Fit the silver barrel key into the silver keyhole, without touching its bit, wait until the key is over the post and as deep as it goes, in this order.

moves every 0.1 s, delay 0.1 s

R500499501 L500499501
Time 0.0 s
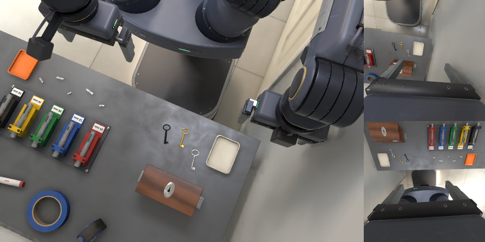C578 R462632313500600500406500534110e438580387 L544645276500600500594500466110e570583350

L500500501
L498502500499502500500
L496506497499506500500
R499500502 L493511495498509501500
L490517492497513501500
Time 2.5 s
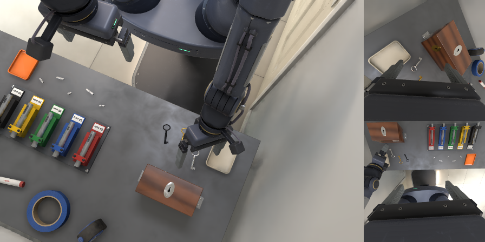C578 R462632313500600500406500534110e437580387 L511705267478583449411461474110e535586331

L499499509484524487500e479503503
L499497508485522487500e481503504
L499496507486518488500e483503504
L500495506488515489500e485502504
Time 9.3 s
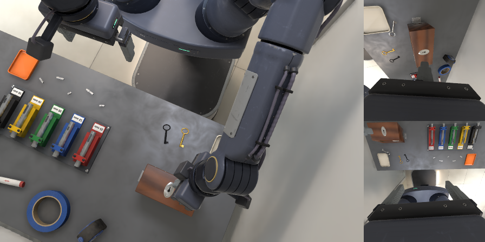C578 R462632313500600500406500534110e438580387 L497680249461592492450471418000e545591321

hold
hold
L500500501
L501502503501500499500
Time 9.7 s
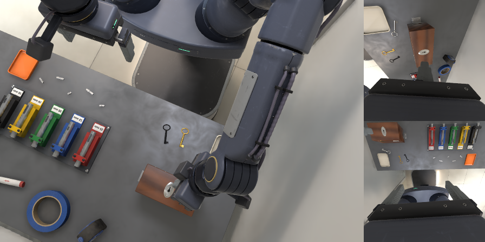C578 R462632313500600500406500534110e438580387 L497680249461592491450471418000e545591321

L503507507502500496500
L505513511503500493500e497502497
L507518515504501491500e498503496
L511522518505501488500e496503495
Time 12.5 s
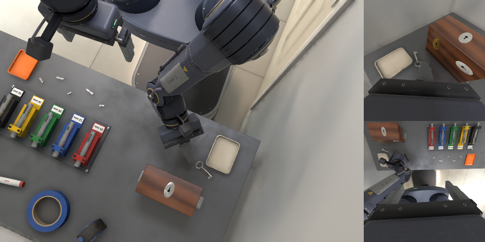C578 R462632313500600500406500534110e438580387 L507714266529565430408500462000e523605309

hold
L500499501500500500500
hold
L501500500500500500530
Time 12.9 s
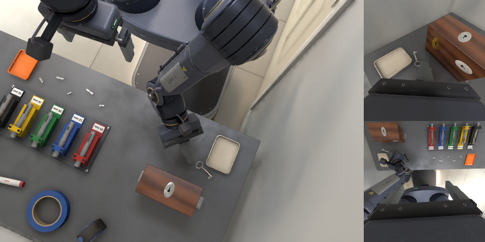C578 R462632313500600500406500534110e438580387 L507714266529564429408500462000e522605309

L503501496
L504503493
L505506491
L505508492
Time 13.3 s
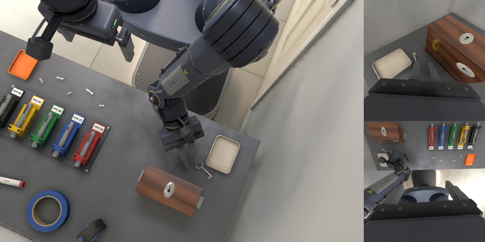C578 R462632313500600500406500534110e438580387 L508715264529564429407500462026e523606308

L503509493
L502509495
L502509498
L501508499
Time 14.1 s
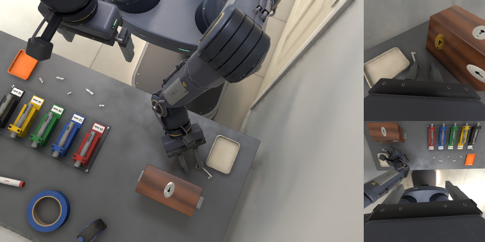C578 R462632313500600500406500534110e438580387 L509722261529564429407500462030e521611304

L500500503
L499500505
L497500508
L495499511
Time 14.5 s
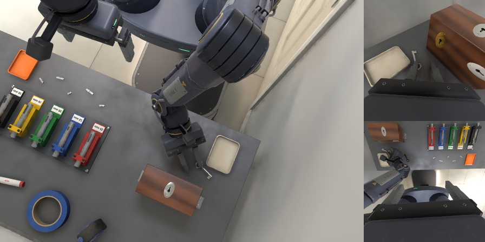C578 R462632313500600500406500534110e438580387 L509722262529564429408500462030e520611304

L494499514
L494499516
L495500515
L496500513
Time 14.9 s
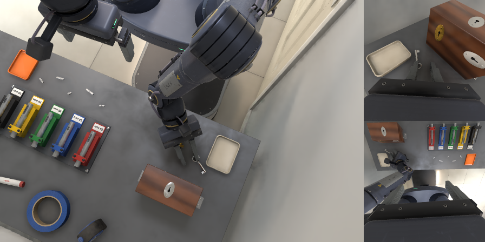C578 R462632313500600500406500534110e438580387 L506722267529564429407500462030e518611305

L497500510
L497498507
L499494504
L501490501500499500492
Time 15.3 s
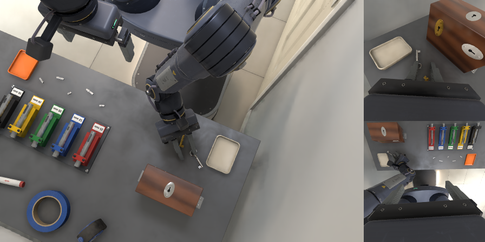C578 R462632313500600500406500534110e438580387 L505721271529564429407500462030e516611306

L506489498497497499500
L511491497493494497500
L515495497491491496500
L515497496490491495500
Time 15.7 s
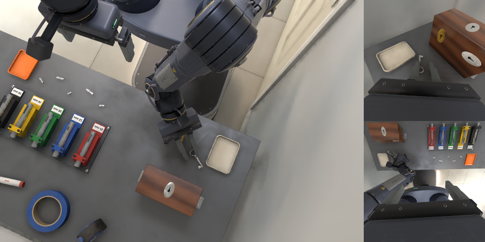C578 R462632313500600500406500534110e438580387 L508718270535559427410500457022e516610308

L512499497493493496500
L508500499495495498500
L504500500
hold
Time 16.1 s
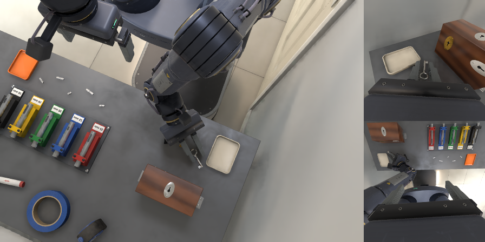C578 R462632313500600500406500534110e438580387 L512718269544550426414499448022e511614307

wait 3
L500502500500500499500
L500506499
L500508499
L500508500
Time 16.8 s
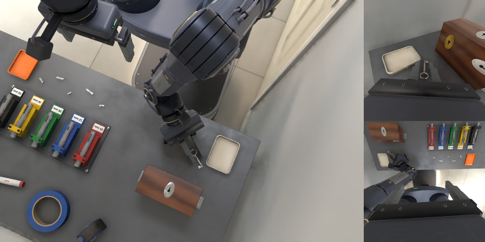C578 R462632313500600500406500534110e438580387 L512719268545550426414500448022e509615306

L500505500
L500503500
hold
hold
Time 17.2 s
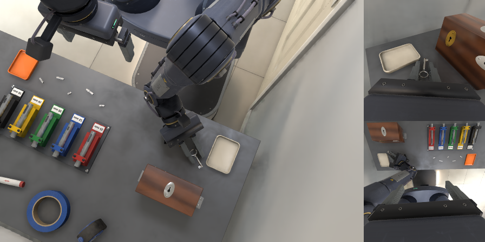C578 R462632313500600500406500534110e438580387 L512722268545550426414500448022e508618305

L501500501500500500478
hold
hold
hold
hold
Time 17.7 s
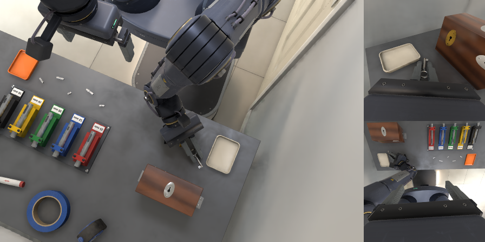C578 R462632313500600500406500534110e438580387 L512722268545550426414500448007e508618305

hold
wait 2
L500490500498496506500
L501480499495491513500
L502472498491484521500
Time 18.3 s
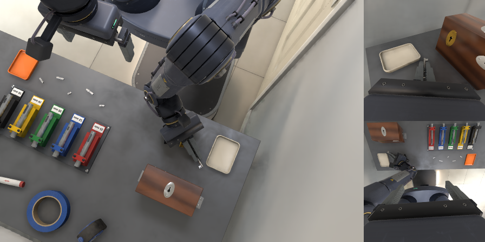C578 R462632313500600500406500534110e438580387 L512721268545550426415497447005e509617306

L502471497488479526500
L501473495487476529500e530479505
L501475494487476529500
L501478494487475528500
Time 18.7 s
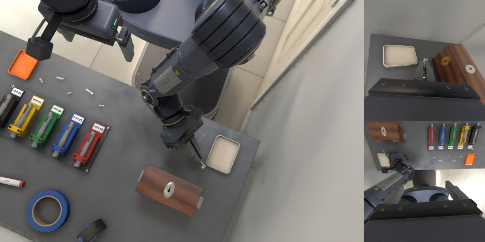C578 R462632313500600500406500534110e438580387 L513709266546556431441461429005e520606309

L500479494487474528500
L500480493487474528500
L499481492487474527500
L498482493487472526500
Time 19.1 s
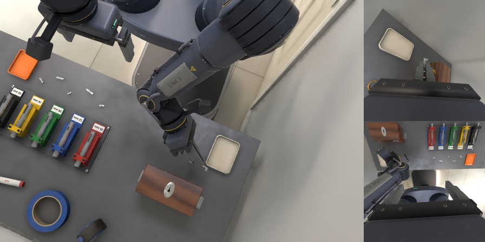C578 R462632313500600500406500534110e438580387 L513701263547562437491433427005e530600312

L497483493488471525500
L496484492488472525500
L495485492488471524500
L494486492488470523500
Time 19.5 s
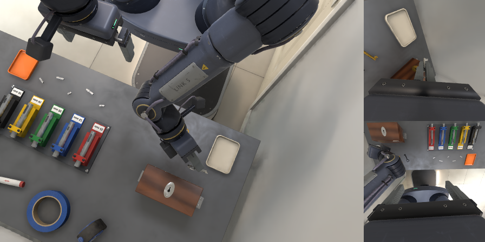C578 R462632313500600500406500534110e438580387 L511694260546569445545428447005e535597314

L493486492488469523500
L492487492488469522500
L491488492489468520500
L489490491489467519500
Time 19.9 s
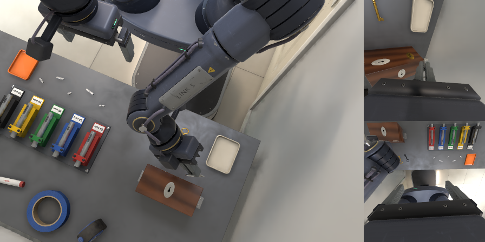C578 R462632313500600500406500534110e438580387 L509688256545576453582444489005e536596315

L486491491489466519500e493507493
L485493491490466517500e490509491
L483495491490465516500e486511491
L480498491490465514500e480514490
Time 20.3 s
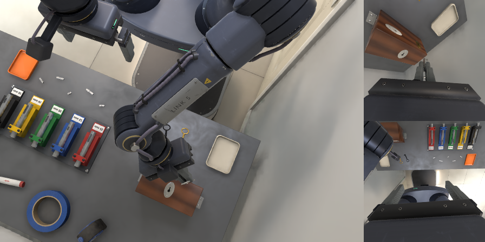C578 R462632313500600500406500534110e438580387 L503684252545582463587470539005e533598313

L478500491490464513500e477517489
L480504492491469510500
L482507493493473507500
L487510496495480505500
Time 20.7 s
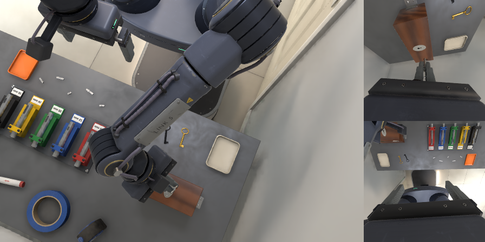C578 R462632313500600500406500534110e438580387 L494685248545586475560492580005e524605309

L493512498496486503500
L497509500498493502500
L499505500
hold
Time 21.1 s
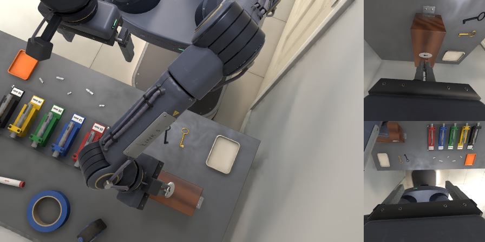C578 R462632313500600500406500534110e438580387 L490689247546587480541499591005e518610306

L501500501
hold
hold
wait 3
L501502501
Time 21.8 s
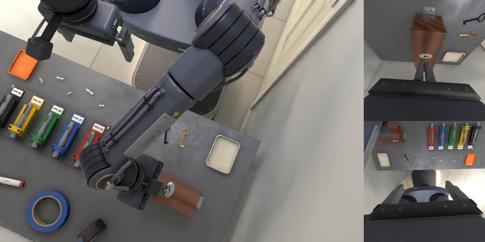C578 R462632313500600500406500534110e437580387 L490690246546587480541499591005e519610306

L501503501
L501503501
L500502501
hold
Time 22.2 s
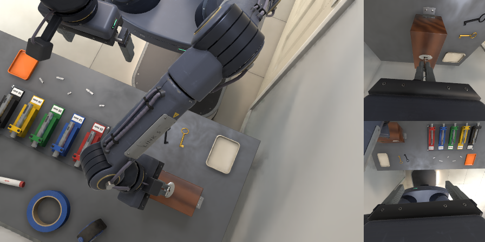C578 R462632313500600500406500534110e438580387 L490691246546587480541499591005e518610306

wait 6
L501500500
L501501500
hold
L501501501
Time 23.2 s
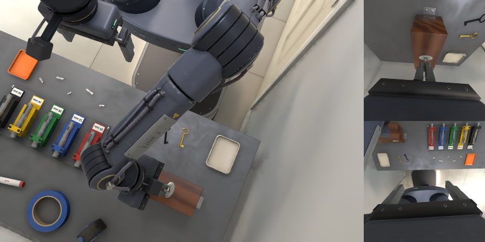C578 R462632313500600500406500534110e438580387 L490692246546587480541499591005e518611306

L501501501
L501501501
L500501501
L500502501
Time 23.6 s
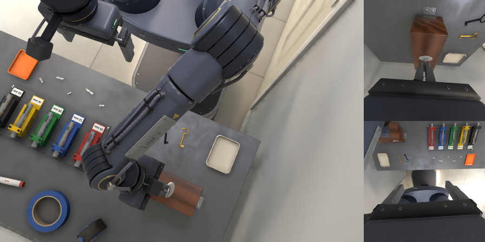C578 R462632313500600500406500534110e437580387 L491692246546587480541499591005e518611305

L500502501
L500502501
L500502501
L500503501
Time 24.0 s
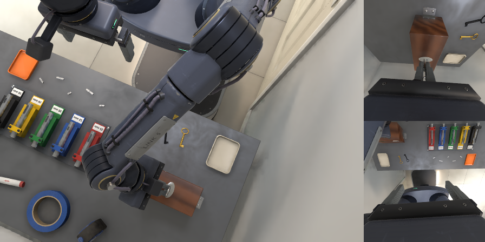C578 R462632313500600500406500534110e438580387 L491693246546587481541499591005e518611305

L500503501
L501504501
L501503501
L501502501
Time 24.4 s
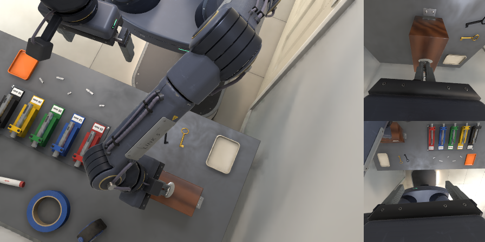C578 R462632313500600500406500534110e438580387 L490695246546587481541499591005e518612305

L500501501
L500502501
hold
L500501501
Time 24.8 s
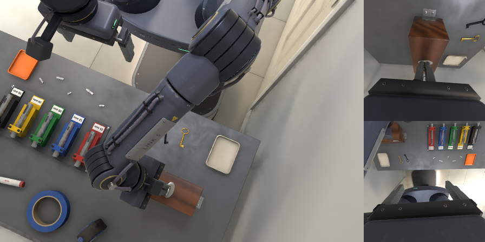C578 R462632313500600500406500534110e438580387 L491696246546587480541499591005e517612305

L500502500
L500499501
hold
hold
hold
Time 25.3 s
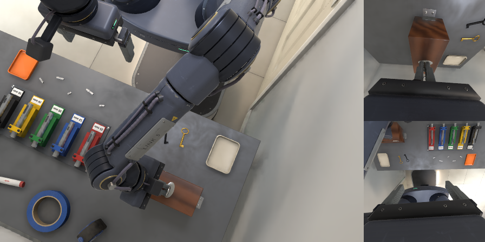C578 R462632313500600500406500534110e438580387 L491696246546587480541499591005e517612305

hold
hold
L500500501
hold
L500502501
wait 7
L500499501500500500500
hold
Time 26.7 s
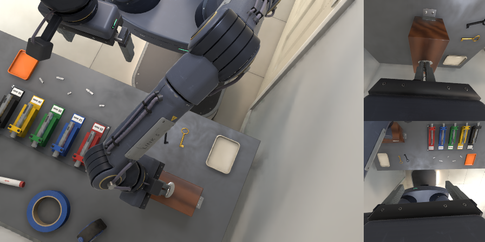C578 R462632313500600500406500534110e438580387 L491696246546587480541499591005e517612305

hold
hold
L500499501500500500533
hold
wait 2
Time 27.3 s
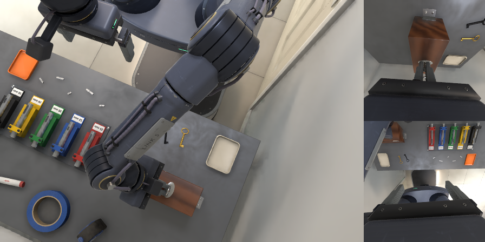C578 R462632313500600500406500534110e438580387 L490696246546586480541499591013e517612305

hold
hold
hold
L500496501
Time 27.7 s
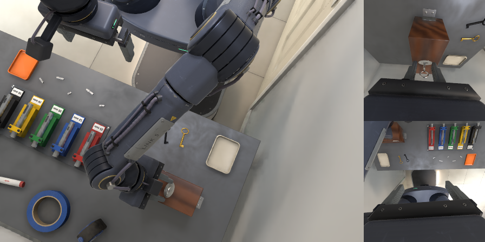C578 R462632313500600500406500534110e438580387 L490696246546586480541499591038e517612305

L500491501500500501500
L498483502
L498478502
L497473502
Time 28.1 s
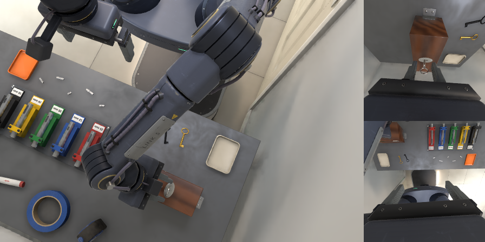C578 R462632313500600500406500534110e437580387 L490692247546587480541499591038e518611306

L497471502
L497473503
L498478502
L499487501
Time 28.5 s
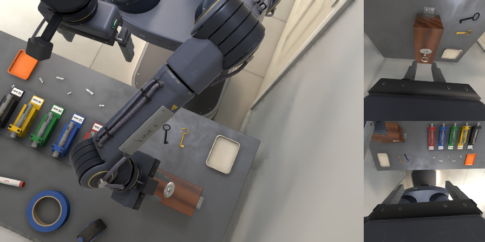C578 R462632313500600500406500534110e438580387 L489682247545587480541499591038e518608308

L500495501
hold
hold
hold
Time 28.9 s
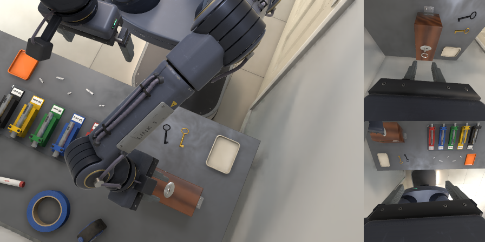C578 R462632313500600500406500534110e438580387 L488678247546587481541499591038e518607309

hold
hold
hold
L500499501
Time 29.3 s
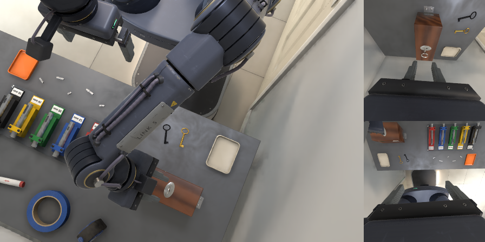C578 R462632313500600500406500534110e438580387 L488678247546587481541499591038e518607309

hold
hold
hold
hold
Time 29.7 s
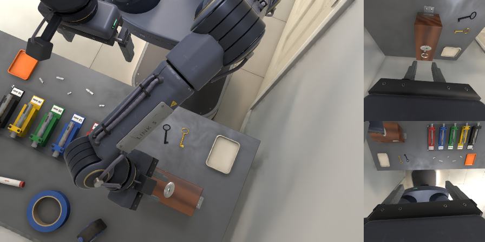C578 R462632313500600500406500534110e438580387 L488678247546587481541499591038e518607309

hold
hold
hold
hold
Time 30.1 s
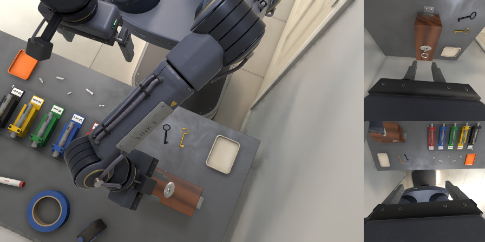C578 R462632313500600500406500534110e438580387 L488678247546587481541499591038e518607309

done
